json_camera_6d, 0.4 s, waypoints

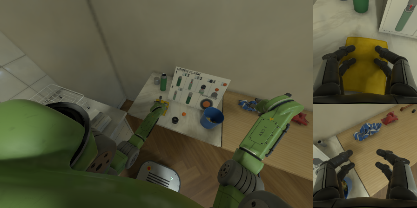R 603 29 592, 56 5 83, 61 65 -46, 56, tips 18 -36 147, 18 36 146, -18 35 146, -18 -35 146. L 42 6 931, 15 -17 97, 98 17 -12, 45, tips 18 31 147, 18 -31 146, -18 -30 146, -18 32 147. Base. Camera 795, 0 -57 -82
{"right": {"position": [0.603, 0.029, 0.592], "rotation": [0.562, -0.757, -0.332, 0.608, 0.651, -0.456], "gripper": 0.056, "thumb": [0.018, -0.036, 0.147], "index": [0.018, 0.036, 0.146], "middle": [-0.018, 0.035, 0.146], "ring": [-0.018, -0.035, 0.146]}, "left": {"position": [0.042, 0.006, 0.931], "rotation": [0.144, -0.971, -0.189, 0.978, 0.169, -0.123], "gripper": 0.045, "thumb": [0.018, 0.031, 0.147], "index": [0.018, -0.031, 0.146], "middle": [-0.018, -0.030, 0.146], "ring": [-0.018, 0.032, 0.147]}, "base": [0.000, 0.000, 0.000]}

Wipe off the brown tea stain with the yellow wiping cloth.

{"right": {"position": [0.600, 0.030, 0.587], "rotation": [0.561, -0.757, -0.335, 0.607, 0.651, -0.455], "gripper": 0.056, "thumb": [0.018, -0.036, 0.146], "index": [0.018, 0.036, 0.147], "middle": [-0.018, 0.036, 0.147], "ring": [-0.018, -0.036, 0.147]}, "left": {"position": [0.050, 0.041, 0.911], "rotation": [0.146, -0.972, -0.186, 0.978, 0.170, -0.121], "gripper": 0.045, "thumb": [0.018, 0.031, 0.147], "index": [0.018, -0.031, 0.147], "middle": [-0.018, -0.031, 0.148], "ring": [-0.018, 0.032, 0.148]}, "base": [0.000, 0.000, 0.000]}
